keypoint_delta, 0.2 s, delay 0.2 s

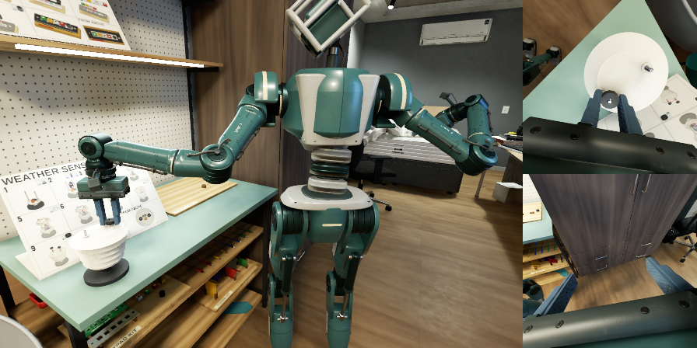R 700 162 1170, -52 53 67, 68 -22 70, 110. L -413 351 656, 0 100 0, -99 0 -12, 25. Base. Camera 504, 0 31 95, 100 -1 0

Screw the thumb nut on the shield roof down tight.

R500500500 L500500499517500532483500468 B500500500
